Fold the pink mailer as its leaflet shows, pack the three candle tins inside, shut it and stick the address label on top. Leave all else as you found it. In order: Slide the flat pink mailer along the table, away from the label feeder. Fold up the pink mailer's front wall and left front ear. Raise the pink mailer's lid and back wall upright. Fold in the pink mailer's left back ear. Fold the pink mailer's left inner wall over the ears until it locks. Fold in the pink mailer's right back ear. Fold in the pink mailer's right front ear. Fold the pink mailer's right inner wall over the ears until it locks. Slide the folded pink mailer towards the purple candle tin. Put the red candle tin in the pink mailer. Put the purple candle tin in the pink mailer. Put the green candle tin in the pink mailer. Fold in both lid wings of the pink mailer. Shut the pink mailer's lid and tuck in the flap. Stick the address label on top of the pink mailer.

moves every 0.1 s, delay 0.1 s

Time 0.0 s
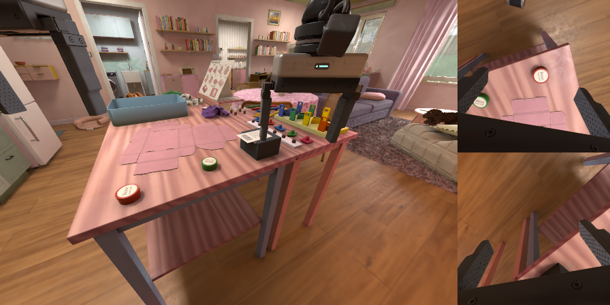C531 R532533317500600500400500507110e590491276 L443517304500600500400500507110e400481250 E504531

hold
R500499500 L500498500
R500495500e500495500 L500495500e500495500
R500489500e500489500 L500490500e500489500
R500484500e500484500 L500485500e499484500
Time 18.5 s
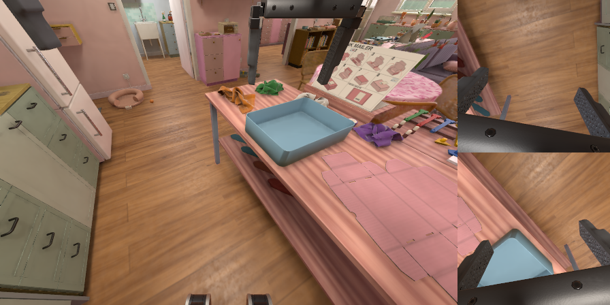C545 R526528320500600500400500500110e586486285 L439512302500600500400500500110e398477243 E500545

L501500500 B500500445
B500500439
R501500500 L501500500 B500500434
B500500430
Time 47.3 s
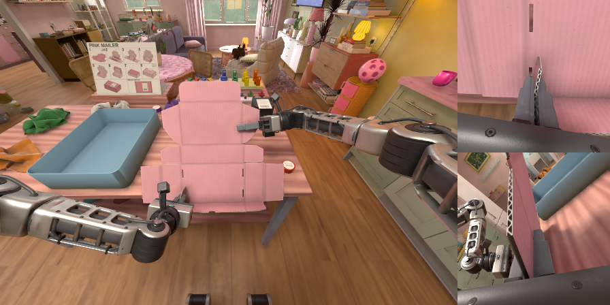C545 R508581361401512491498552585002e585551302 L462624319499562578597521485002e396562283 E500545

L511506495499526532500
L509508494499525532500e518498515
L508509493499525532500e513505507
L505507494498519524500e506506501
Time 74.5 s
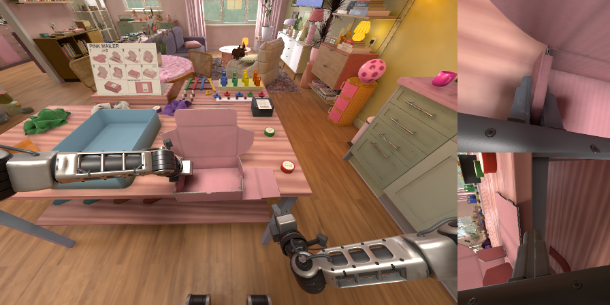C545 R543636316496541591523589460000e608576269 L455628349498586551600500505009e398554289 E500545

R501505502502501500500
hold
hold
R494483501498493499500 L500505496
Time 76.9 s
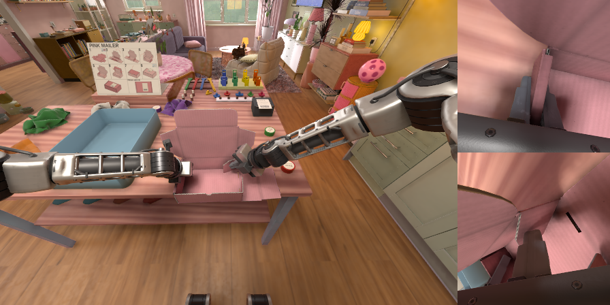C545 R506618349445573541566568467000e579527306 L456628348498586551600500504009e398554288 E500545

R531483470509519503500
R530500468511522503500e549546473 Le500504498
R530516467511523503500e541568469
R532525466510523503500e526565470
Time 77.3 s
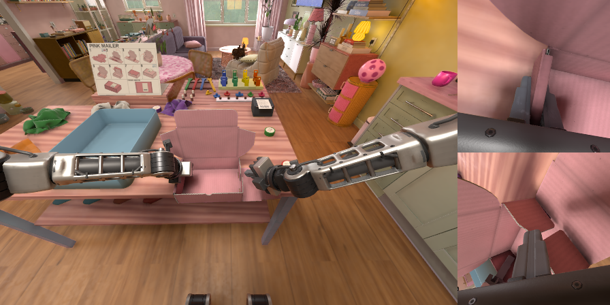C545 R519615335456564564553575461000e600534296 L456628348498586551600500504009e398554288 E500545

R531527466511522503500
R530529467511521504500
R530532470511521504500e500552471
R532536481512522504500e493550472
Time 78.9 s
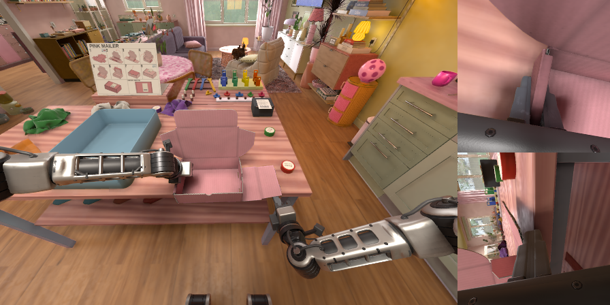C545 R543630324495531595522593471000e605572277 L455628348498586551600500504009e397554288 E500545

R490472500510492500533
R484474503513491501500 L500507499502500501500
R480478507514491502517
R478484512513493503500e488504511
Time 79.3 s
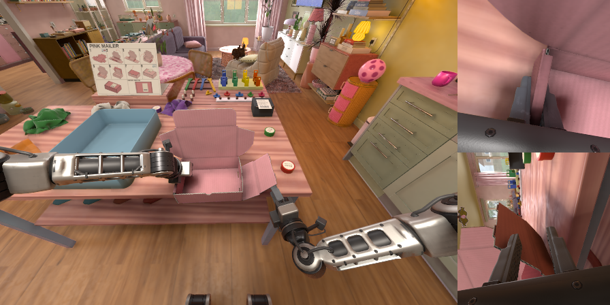C545 R538618325483515597524597489047e607569277 L455628348498586551600499504009e397554288 E500545

R477489516511496503510e483506514
R478492517508499502500e481508513
R478494517506501501506
R478495516503504500500
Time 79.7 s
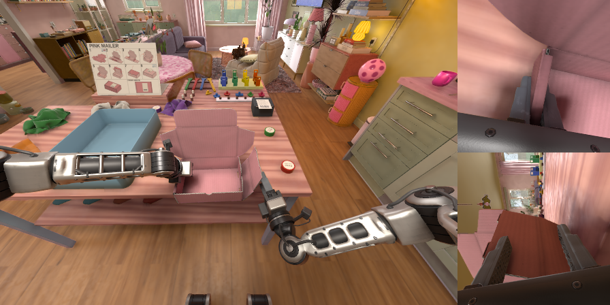C545 R528613332478499598520598505066e601572282 L455628348497586551600500505009e398554288 E500545

R478496514501507500500
R477498512500510500500
R478500510499511499504
R480500508500509492500e469509509
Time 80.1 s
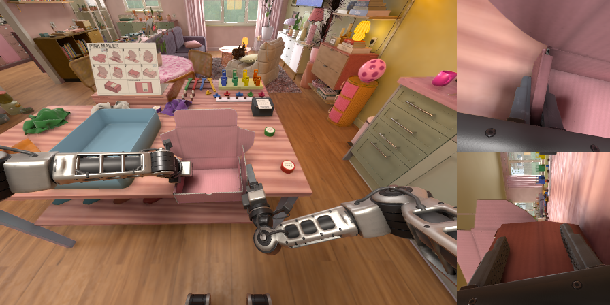C545 R518611337490497599521598505069e589578286 L455628348497586551600500505009e398554288 E500545

R483501508500506484500
R487503507500503478500
R490504504499501475500
R491505503497501474500
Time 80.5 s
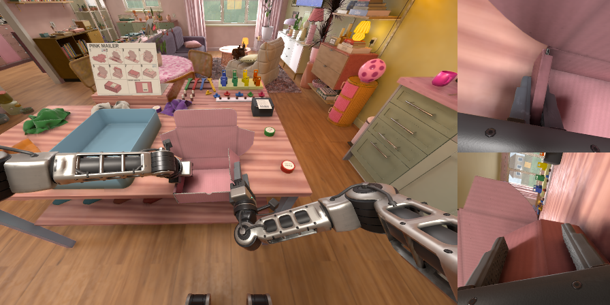C545 R512612340497498600545589503069e578580290 L455628348497586550600500505009e398554289 E500545

R492507502495500474497e489493509
R493509501493499474500
R494511501491498475494
R495512500488497477500
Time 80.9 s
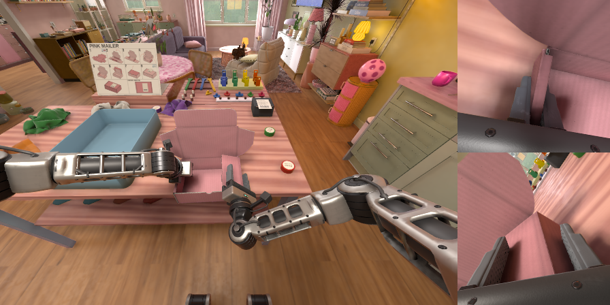C545 R509615340497507600576565497061e574577293 L455628348497586550600500505009e398554289 E500545

R496511500486497479492
R498512500484496480500
R498511500482495481490
R500510500481494482500e503481511
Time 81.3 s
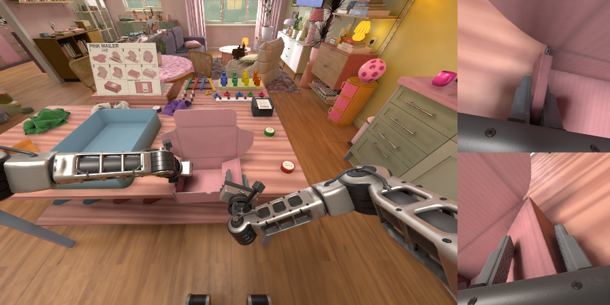C545 R508620340497529596593536492046e574573296 L455628348497587550600500505009e398554288 E500545

R500508500480494483492e501478512 L502506498
R503506500480494483500
R503504500481494482493
R504504499483495481500
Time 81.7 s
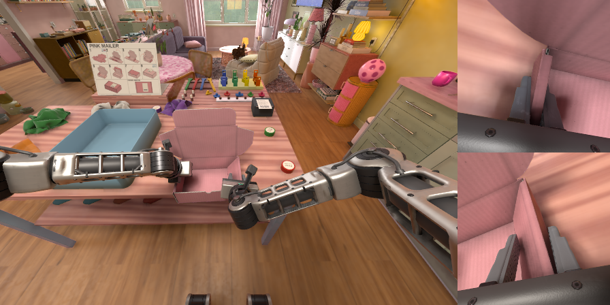C545 R509623340498555584599509496032e576565300 L455628348498586550600500505009e397554288 E500545

R504503500483496481500
R503505501481498487500
R503508503480502493500
R503509503480503496500
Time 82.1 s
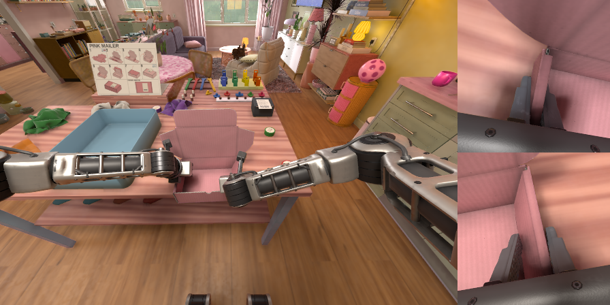C545 R510624339507574567599488503032e574558304 L455628348497586550600501505009e398554288 E500545

R504510502480503496490
R506509501486503497467
R509507501493503497500
R508506501496502495500
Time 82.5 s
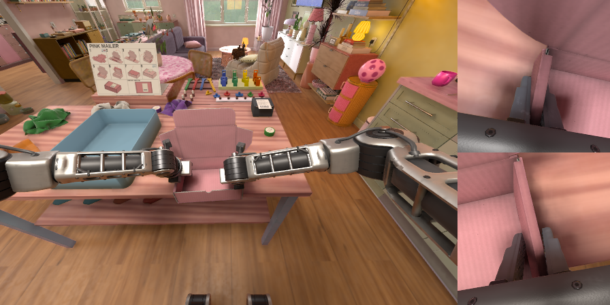C545 R511625340508586550599488503015e574555305 L454629348496587549600501507009e398554289 E500545

R506505501
R507505501
hold
hold
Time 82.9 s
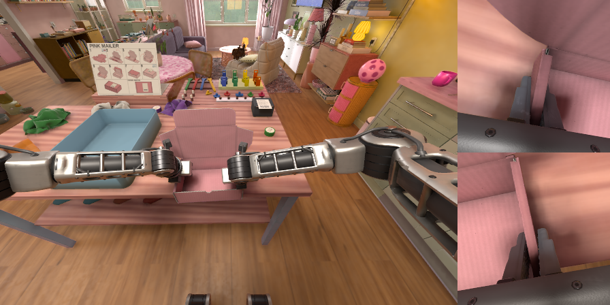C545 R512625339506587549599490505012e576555304 L455628348496587549600501506009e398554289 E500545

R504505505496502495510
R501505511496501497509
R500503527501501497500
R500499537507500497489
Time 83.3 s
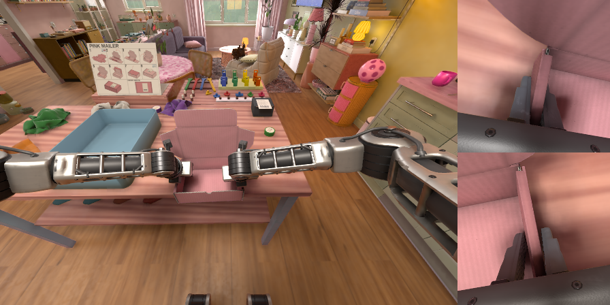C545 R512626343506588547599490506021e576555304 L455628348497586551600500504009e398554289 E500545

R500500526507500498500
R502502513
R503503507
R503504506
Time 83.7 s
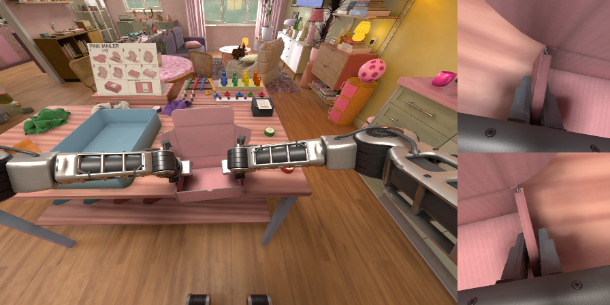C545 R511626351505585552599490507014e574555305 L454628348494586550600501510009e398554289 E500545

R503507506
R503512505
R504517505
R504521504
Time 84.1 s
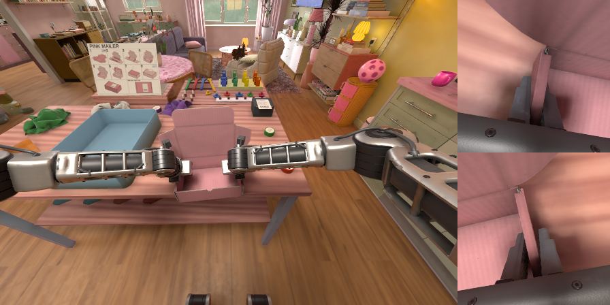C545 R511627351505585553599490507015e574555305 L454629348495587549600501510009e398554289 E500545

R504523503
R504526502
R504525502
R504524502
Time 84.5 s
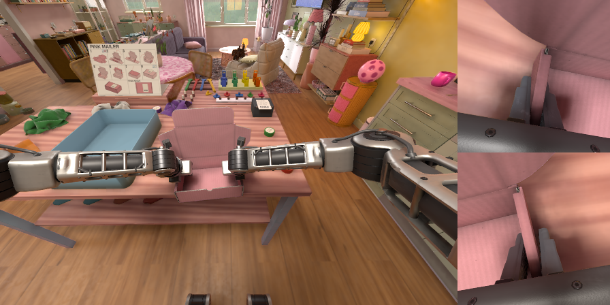C545 R511628352504585552599491507015e573556305 L454629349495587549600501510009e398554290 E500545

hold
hold
R500508508502500504515
R497491511502497509526
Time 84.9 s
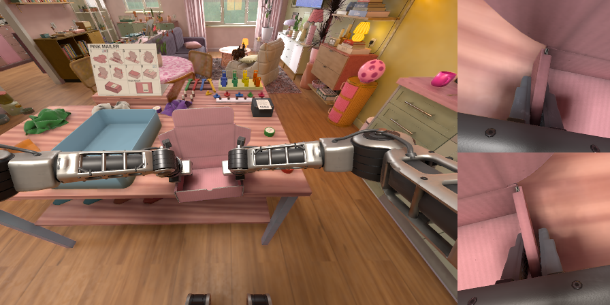C545 R511629352503586551599492508017e573556305 L454629349495587549600501510009e399554290 E500545

R500467502504498507500
R504450482503500503513
R524457484501500500500e532472494
R544475498499500500510 L499506501
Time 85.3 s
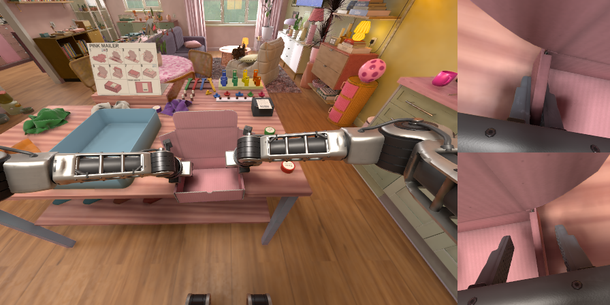C545 R512613348494585552599501511054e582550304 L456628348498586551600500504009e398554289 E500545

R557494505497500500500 L499497514501497500500
R562508507497499499510 L497486531502493500500
R564514507497499499500 L497485544502490500500
R565515507497500499510 L497493548501489500500
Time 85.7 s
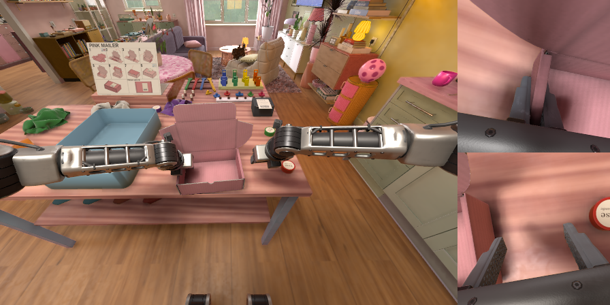C545 R537612350494587549599500512074e600544295 L455624357494585552599500511009e400553290 E500545

R564515506497500499500 L498505544500489500500
R559514505497500500500 L498513536500490499500
R536509503 L499515521
R512503501 L500513507
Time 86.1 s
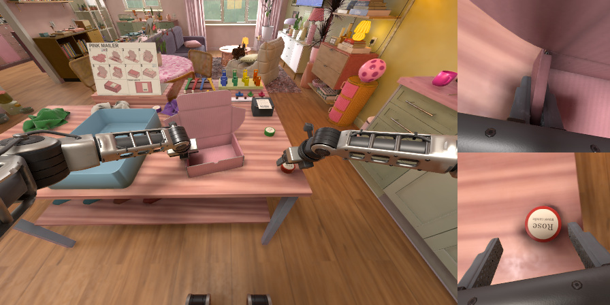C545 R564618353494589545599500512084e614543282 L453627374486585550596501527009e412555298 E500545

L498508502
L498508500503499501521
hold
hold
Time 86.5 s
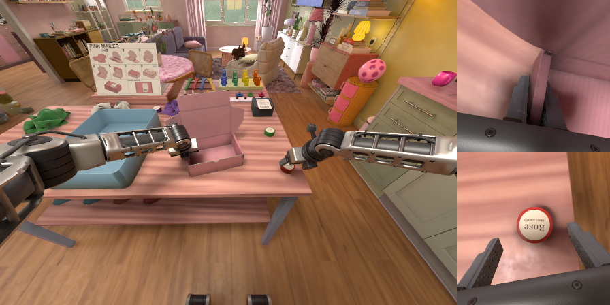C545 R564618353494589545599500512084e615543281 L454628375487587548596500527028e415556299 E500545

hold
hold
hold
R500512505 L502487489502500501508
R500524510500500500496 L505466478502501501513
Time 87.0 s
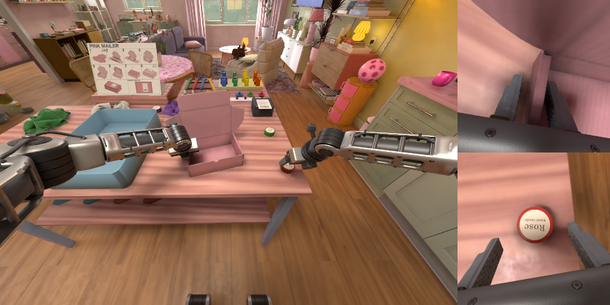C545 R564618353494589545599500512084e615543281 L454628375486586549596500527030e415556299 E500545

R499528511 L504454474504504501500
R500525510500500500490 L499455470505506501500e470476487
R500515506 L493462464506509501500
R500505502501500500474 L487468459506511501500
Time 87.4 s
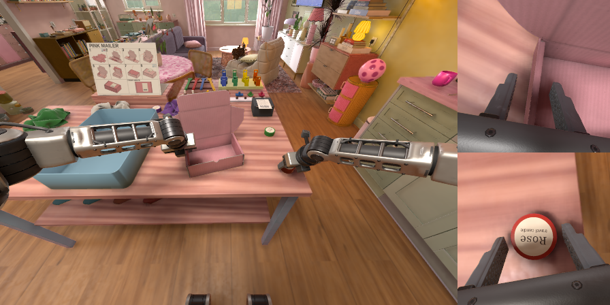C545 R564629357494589545599500512069e611548285 L455611364488584553597500522043e404548295 E500545

R500500500 L485470456506512501500
R498497499 L486471455506512501497
R489481500500499500500 L486471454507512501500
R478465501500498500500e497484507 L487473457506511501500
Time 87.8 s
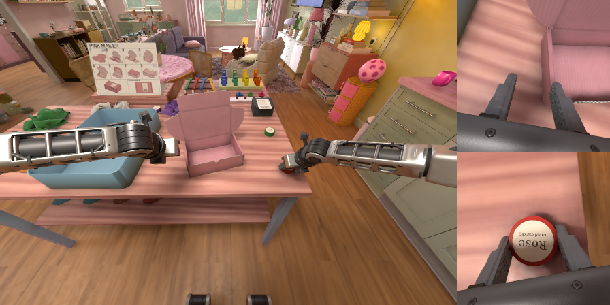C545 R564630358494589545599500512054e610548285 L449597346497578563600500505042e387541280 E500545

R463465504500497500500e487486516 L492484472504507500500
R451474509499496500500e476491524
R446478512500496500500
R446477511500496500500 L500500500
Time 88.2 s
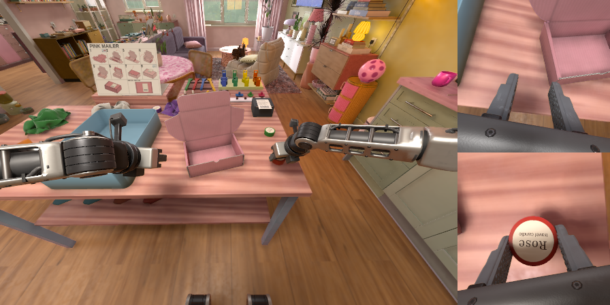C545 R549616360492589545599500516054e605543292 L445590334503573568600501495040e379538267 E500545

R446477510501497500500
R445480509501496500500
R443487509501496500500
R443496507500496500500
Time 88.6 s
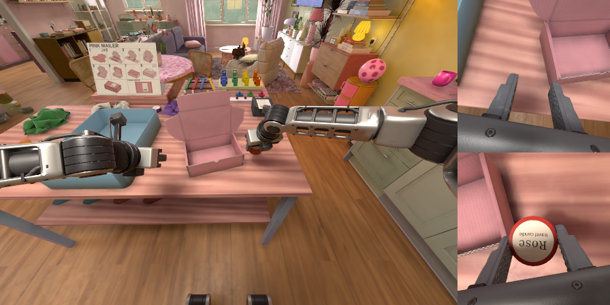C545 R524607364490589545598500522054e589541302 L445590334503574568600501495040e379538267 E500545

R445511502500496500500e454506513
R451525499500497500500
R469541504500498500500
R488549509
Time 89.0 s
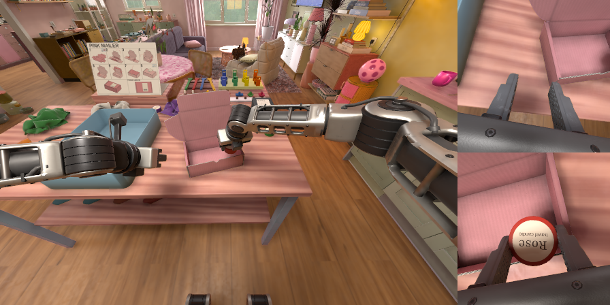C545 R500611366488589544596500527054e568544308 L445590334503574568600501495040e379538267 E500545

R498533507
R501511502
hold
hold
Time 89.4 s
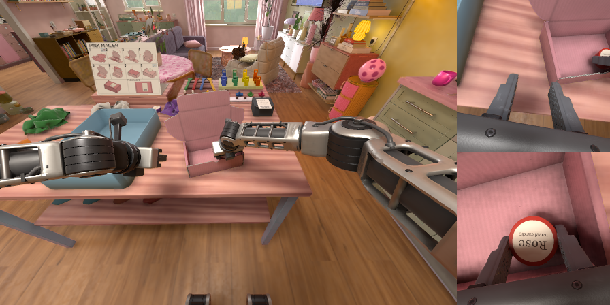C545 R497624368488589544596500528054e561552307 L445590334503574568600500495040e379538267 E500545

hold
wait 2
R501500500
hold
hold
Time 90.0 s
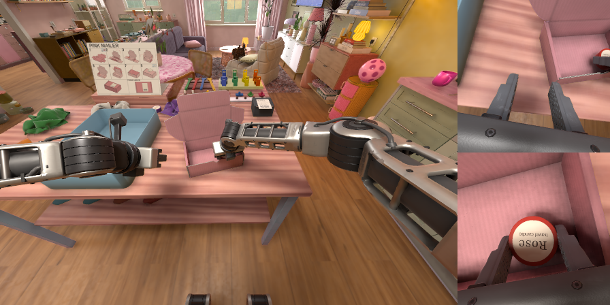C545 R497624368488589544596500528054e562552307 L445590334503574568600500495040e379538267 E500545

hold
R500504502
R499509503
R498512504
R499511504
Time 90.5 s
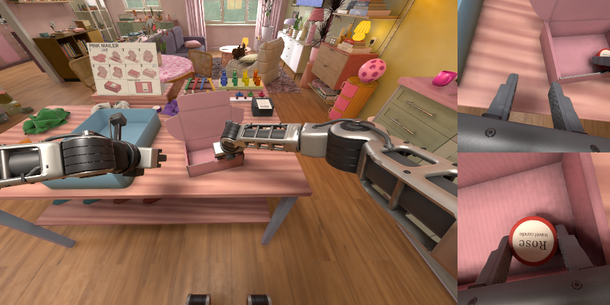C545 R497626369487589544596500528054e560553307 L445590334503574568600500495040e379538267 E500545

R500507502
R500502500500500500514
hold
hold
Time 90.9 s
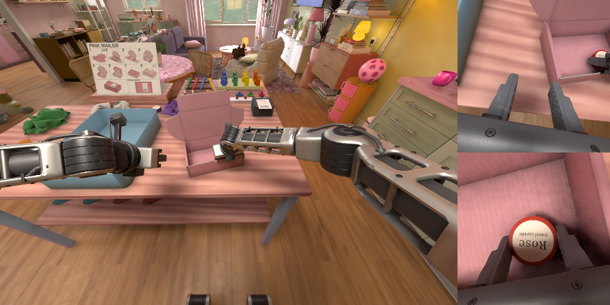C545 R497629370488589544596500528056e559555306 L445590334503574568600500495040e379538267 E500545

hold
R500496499
R502475494
R506453487
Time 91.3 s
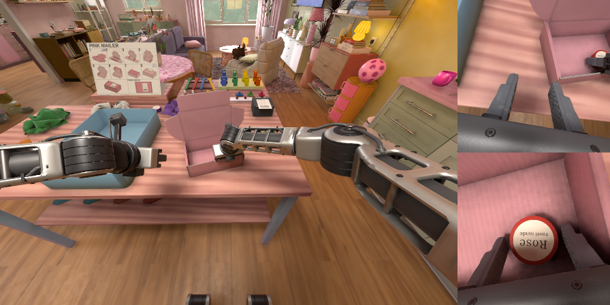C545 R497629370488589544596500528068e559555306 L445590334503574568600500495040e379538267 E500545

R517449482501503500500e535468502
R529457478503506500504e540471498
R542468475505509500500
R550476472505511501500
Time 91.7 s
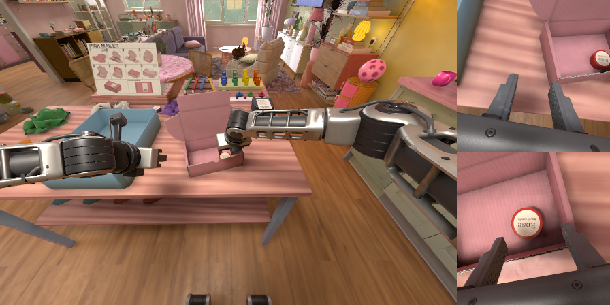C545 R504609362490588547597499524072e573543307 L445590334503574568600500495040e379538267 E500545

R553480471505512501500
R553481471506512500504
R553481470506512500500
R553481469506513500500
